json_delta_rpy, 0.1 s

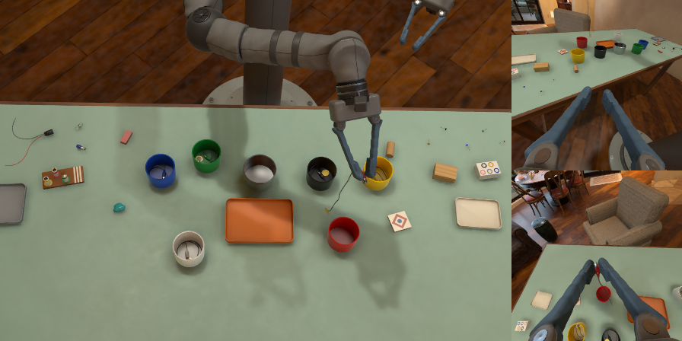R 823 -218 1191, 77 -18 -62, -23 -97 0, 8. L 424 228 943, 45 -79 -42, -88 -47 -5, 23. Camera 1294 -753 2422, -41 24 -88, 45 89 3

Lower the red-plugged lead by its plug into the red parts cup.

{"right": {"position": {"x": 4.7, "y": 2.3, "z": -0.3}, "grip": 0.05}}
